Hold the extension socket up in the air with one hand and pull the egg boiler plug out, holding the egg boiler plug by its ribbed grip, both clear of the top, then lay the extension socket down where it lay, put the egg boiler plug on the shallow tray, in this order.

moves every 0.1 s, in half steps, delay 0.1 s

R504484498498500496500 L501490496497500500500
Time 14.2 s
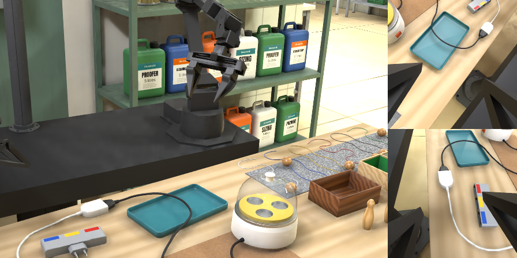C522 R421627496573563525552471420066 L512608558465577446412492547066

R514486505501498499500 L493490496491502498500
R531488514503496503500 L484492497481504497500
R557496526506492511500 L469494496468506493500
R585504543510488519500 L456498496460508491500
R605514553509486526500 L447500493454510489500
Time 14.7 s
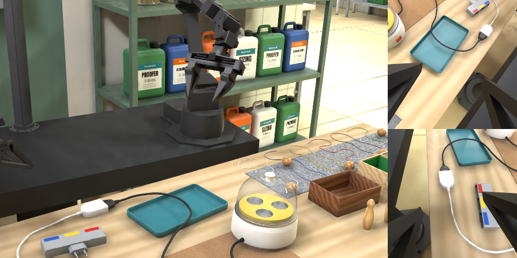C522 R425628497570566528554477419066 L510608558465572440413498549066

R616522559506486532500 L441504491450510488500
R617530558499490534500 L438506488451510486500
R611538556494496534500 L436508488451512486500
R596542548490500529500 L436512488458512484500
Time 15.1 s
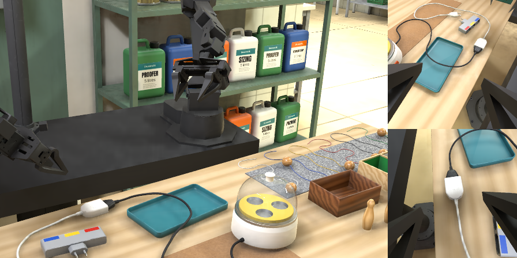C522 R439633505556575535561492421066 L502609557466559427416515552066

R579544540489502525500 L438518488464512484500
R560534529491500516500 L445520489474508485500
R544522520 L458518490482506487500
R530506511497498500500 L474512493490502491500
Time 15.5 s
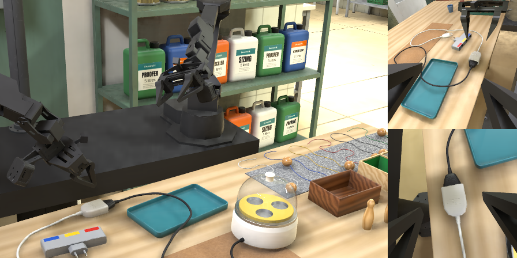C522 R452644512541586531561500420066 L491612555464546419423534553066

hold
L494500498
hold
L499498499499500499500
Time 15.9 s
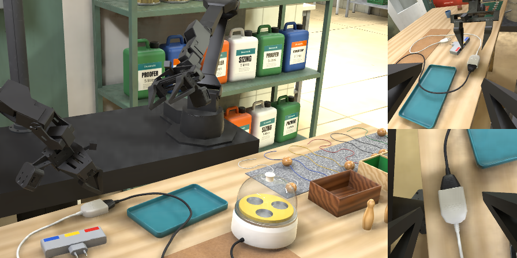C522 R453647512539587530561500421066 L489614554465544417424538552066

R512478505 L499498499
hold
hold
R510488506501502496500
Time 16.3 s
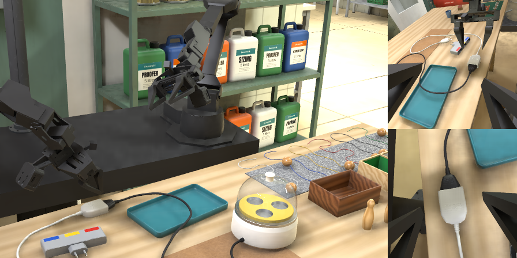C522 R453647512539587530561500421066 L489614554466544417424539552066

R508504509500504497500
R508522512501506499500
R508538518501508499500
R507548519501510499500
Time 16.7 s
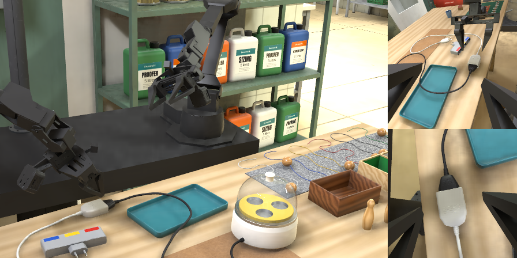C522 R454650513540587529559500420066 L489614554466544417424539552066

R507546519
R505538515
R505530512
R505520507
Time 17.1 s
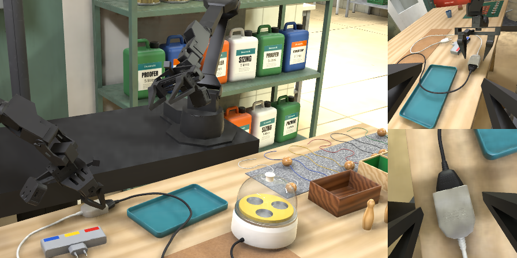C522 R454659515540587528556501417066 L489614554466544417424539552066

R505512507500500497460
R505504507500498497460 L490502496497502497500
R505496507500498497460 L478508494497504492500
R505494507500498497490 L458516487493508483500
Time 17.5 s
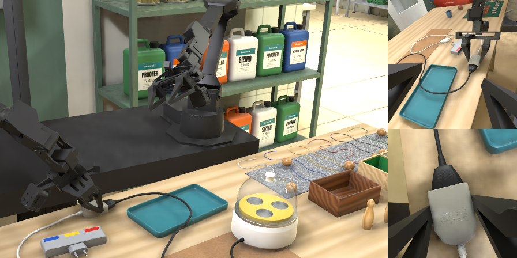C522 R454661515541587528556501417041 L488614554466544417425540552066

R503496505500498497490 L438518477490512475500
R503496505500498497490 L426526469488512468500
L421528462486510461500
R506478505500500497500 L415518460483506459500
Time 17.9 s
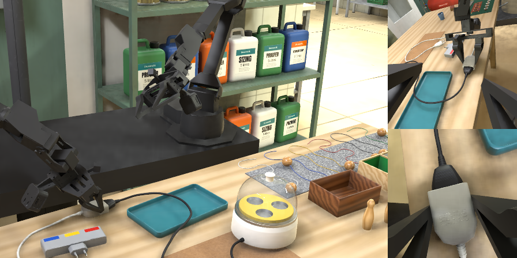C522 R455661515541587528556500417041 L480620552467546418435552555066

R511454502498500493500 L421522457483500459500
R513434501504500496500 L429524453483496459500
R514420496511502499500 L436522452483492459500
R515408495523504504500 L442518448483490459500
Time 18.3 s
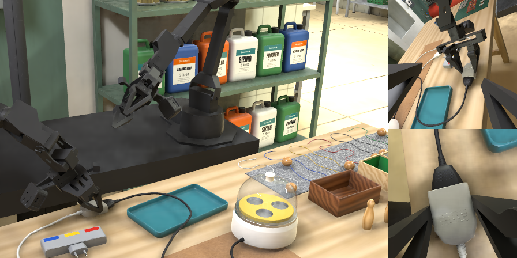C522 R454660516538588530556504417041 L468626545479547414453572551066

R514402493530504511500 L446516447482488460500
R511398494536504513500 L451514446482484463500
R508398499536502516500 L456510447481482464500
R504410504536502516500 L460508449481482470500
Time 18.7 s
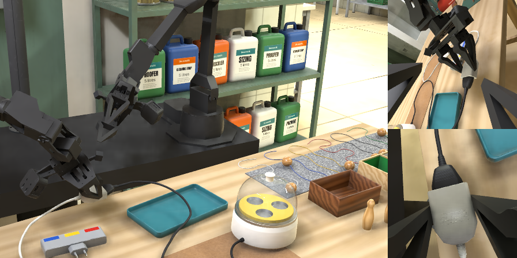C522 R454650515531585542554521418041 L462630538493543410466584543066

R506418505531500514500 L466504451484484475500
R506430505525500508500 L474502453489486485500
R506442502517500505500 L486498456493488493500
R507454501513502501500 L492494464
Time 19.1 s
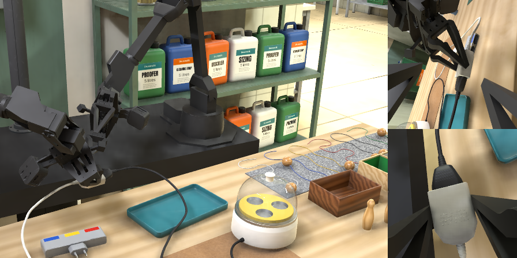C522 R453641517522580556551540424041 L457634531507537407475590535066

L500490473496492502500
R510470498504502496500 L503486481496494502500
hold
hold
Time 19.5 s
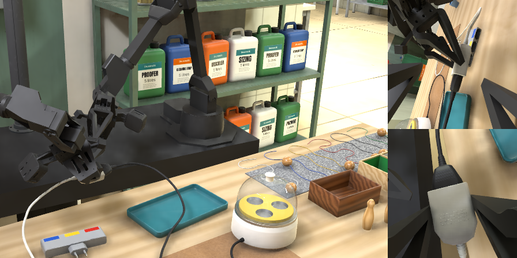C522 R453640517521578558550543425041 L457634529509537407474591534066

L503490487
L510498480499498501500
L521508470501496501500
L532518461504494501500
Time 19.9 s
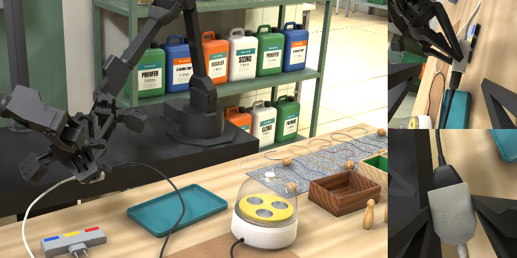C522 R453640517521578558550543425041 L458636528510538408475591534066

L536524457506494500500
L534522455503494500500
L529516459
L522510463499498501500
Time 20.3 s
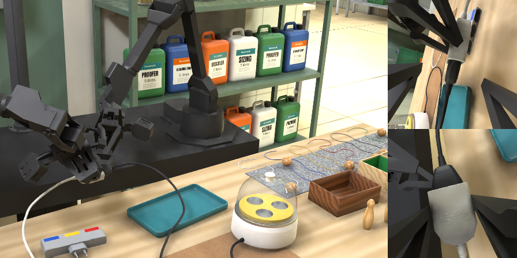C522 R453640517521578558550543425041 L464641523513541410475589537066

L514502469
L508496473
L503492479
hold
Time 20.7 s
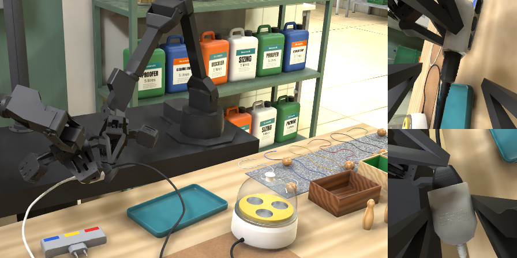C522 R453640517521578558550543425041 L467644520514542410476589538066

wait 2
L494478489
L491474489
L484464488495500503500
L478456489
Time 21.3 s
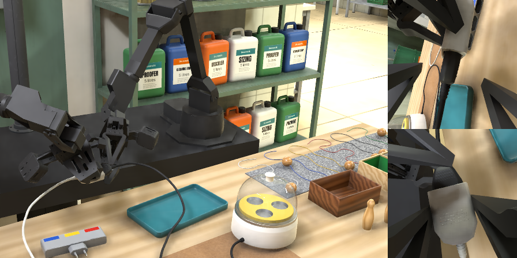C522 R453640517521578558550543425041 L467644519514542410476589538066

L477452490493502505500
L475454492492502506500
hold
hold
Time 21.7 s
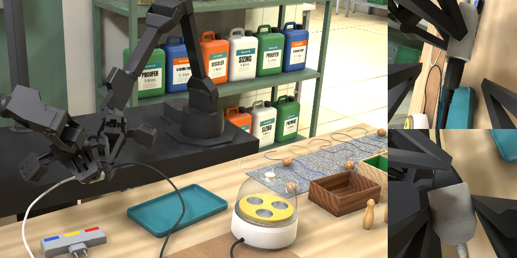C522 R453640517521578558550543425041 L465643519514543411476589539066

hold
hold
L487464491493502505460
L487464491493502505460
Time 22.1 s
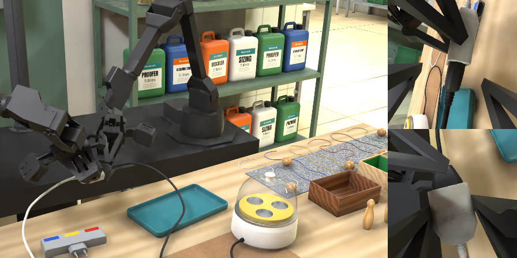C522 R453640517521578558550543425041 L465643519514543411476589539051

L488464492492502506460
L488464492492502506474
hold
hold
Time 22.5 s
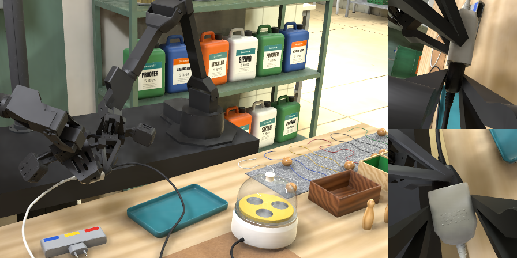C522 R453640517521578558550543425041 L465643519514543411476589539013

R507472495 L494468495493500505500
R504468496 L501472501
R500466494501502493500 L513474506495500503500
R496464489499502492500 L523474510
R493466483 L533476514496498502500
R488466474 L541476515
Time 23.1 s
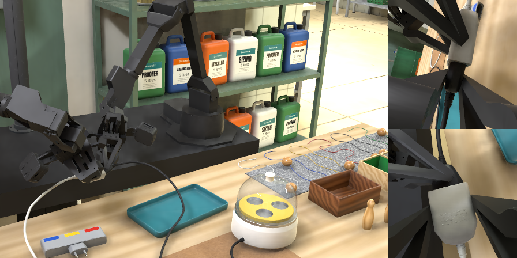C522 R453639519522578559551543425041 L465642520512542410476589539013

R485470465 L549480517
R482474457 L559484518
R480476447 L568488517
R483474447 L567486514
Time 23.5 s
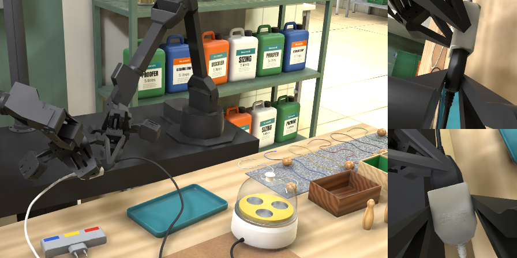C522 R451640518521578559551543425041 L470642524512543410477589539013

R491462465 L546478511
R494458489 L525476511493498502500
R497458497 L516476506
L511478502
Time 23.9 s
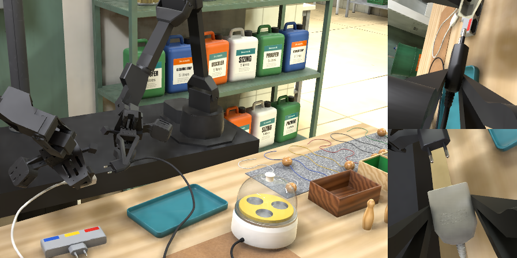C522 R449641513521578558549543424041 L475642526514543411476589539013

hold
R503458497
hold
R506460500496500489500 L504474493496496504500
R509466505492498488500 L508470488498494506500
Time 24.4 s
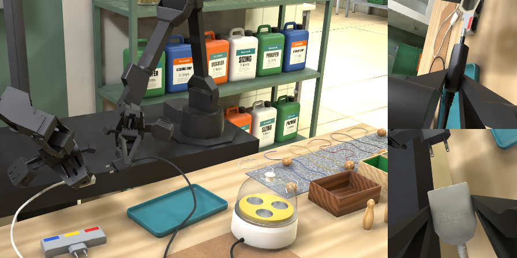C522 R448641513521578558550543425041 L476642527514542411476589539013

R515476510485496484500 L515466484503488508500
R521486516478496480500 L521464479509484511500
R527496518472496475500 L531464477514480515500
R528502517467496471500 L537466476517476520500
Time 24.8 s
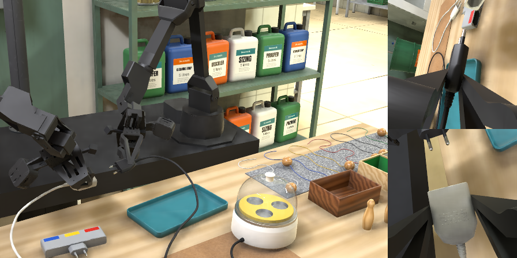C522 R450643514524582552551535422041 L478642526519548414473586543013

R526504513466496470500 L541468475519476524500
R525502508466498472500 L541470475519476527500
R522498506469498475500 L539472473518478532500
R519494506472498475500 L541474472516478533500
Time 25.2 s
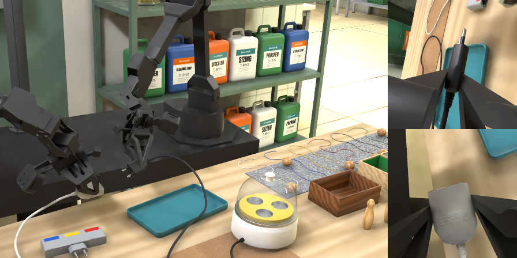C522 R453650515532587538555515418041 L485642524524562425461577550013

R514500505476498479500 L541474469515480537500
R513510503481498483500 L540476466512482538500
R510514504 L540482464510482541500
R509516505 L540492461508484542500
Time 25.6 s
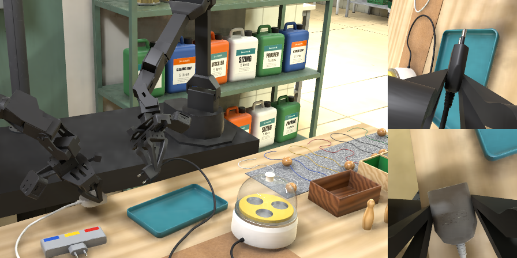C522 R454656515537589528557502418041 L491643522520573435446564555013

R506516505 L540496461507484541500
R505514507 L539500459502486540500
R505504507 L534502461498486536500
R505496507501500496500 L530500463495486530500
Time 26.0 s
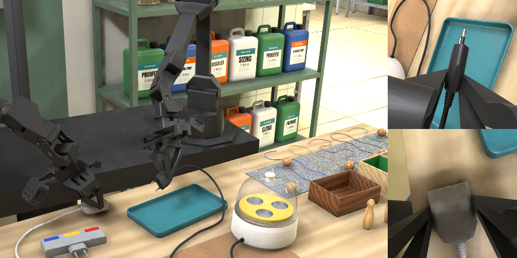C522 R455660515539588525557499418041 L497645518510581442431548555013

R505492507501500496525 L527498463494488522500
L525496466
L518492471495494506500
L513488477495496503500
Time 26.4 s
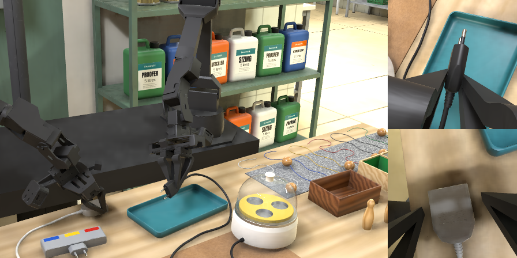C522 R455661515540588526556499417066 L502648515503582443423538551013

hold
hold
L503482484
hold
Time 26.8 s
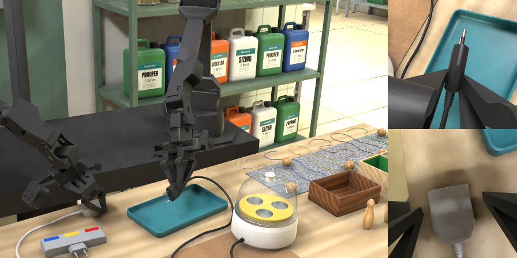C522 R455661515540588526556499417066 L503649514503582443422537550013

hold
R504460501500500494500 L505492483
R504434496498500493500 L506502481494498500500
R493402486499502492500 L509516481
R483374477499502492500 L512526484497498500500
R467362465 L511532488
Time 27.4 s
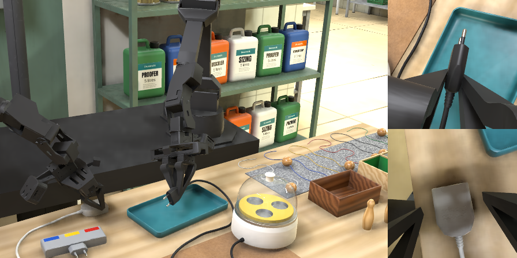C522 R453654515539588526557499418066 L503652513503582443421537549013

R453366456498502493500 L511532491
R451380456 L508526494
R455398460 L507520495
R464420471499500492500 L505514497
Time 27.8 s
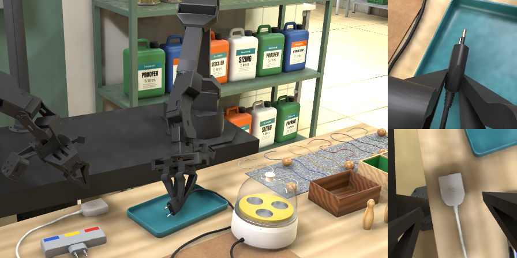C522 R445640509540588525556498417066 L504658512503582443421537549013

R475436477 L505508497
R485450487
hold
hold
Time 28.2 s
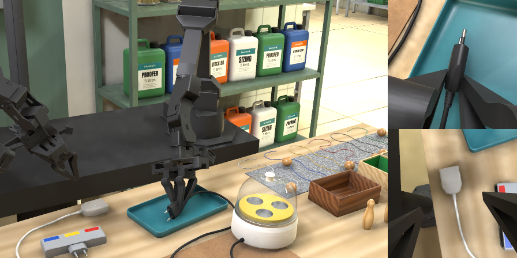C522 R442636507540588525556498417066 L504659512503582443422537549013

hold
R501466496 L507500498499498501500
L507502498
L507504498499496501500
L508502499
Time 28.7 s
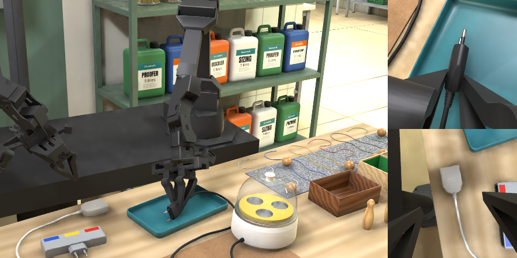C522 R442636507540588525556498417066 L504659511503581442421537549013

hold
hold
L502482494497498500500
L498466487493500502510
L498456485492500501507
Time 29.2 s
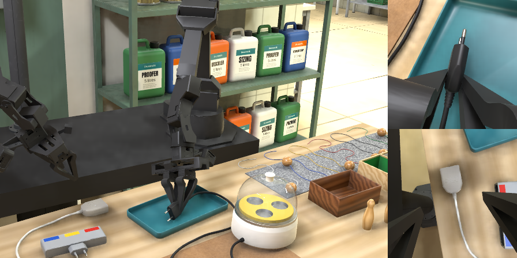C522 R442636507540588525556498417066 L504659511503581442421537548013

L495448482490500502512
L493444481
L489446482490502502530
L488450487
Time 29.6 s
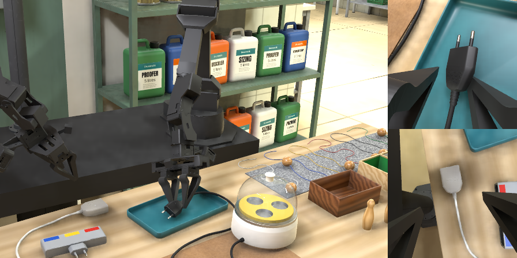C522 R442636507540588525556498417066 L504658512503582442421537548033

L484454491492502501516
L483456495
L480456501493502502500
L478448510
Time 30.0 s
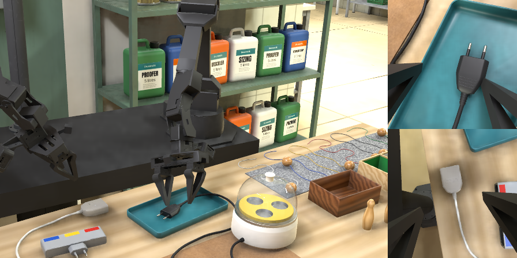C522 R442636507540588525556498417066 L503655512503581442421537548066

L480436520
L479420530
L478406537
L482400545
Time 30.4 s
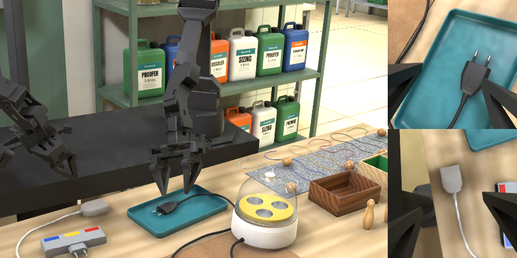C522 R442636507540588525556498417066 L501650515503581442421537548066

L483400549
L487412548
L490428539
L492450525
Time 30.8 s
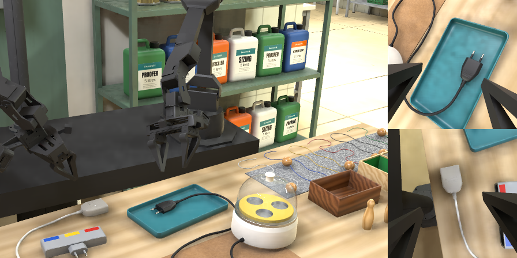C522 R442636507540588525556498417066 L499636523503581441421537548066

L494466513
hold
hold
hold
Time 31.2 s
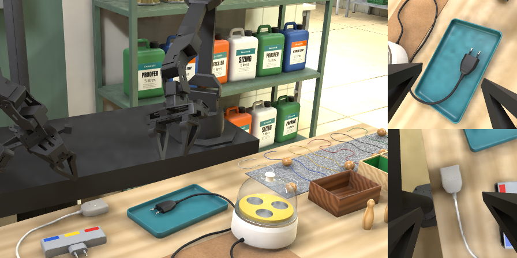C522 R442636507540588525556498417066 L499633525503581442420537548066

hold
hold
hold
hold
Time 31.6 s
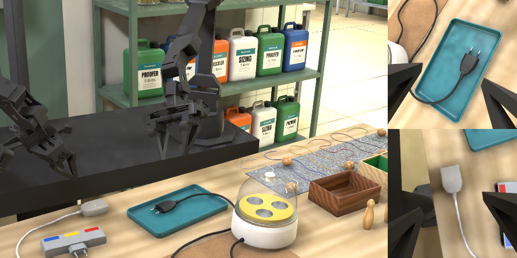C522 R442636507540588525556498417066 L499633525503581442420537548066

hold
hold
hold
hold
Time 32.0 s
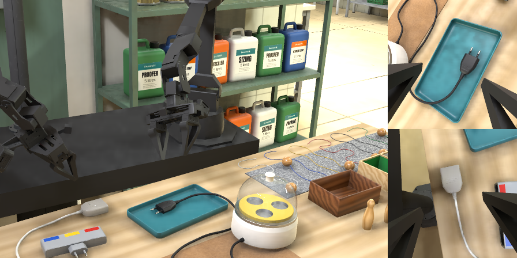C522 R442636507540588525556498417066 L499633525503581442420537548066

done
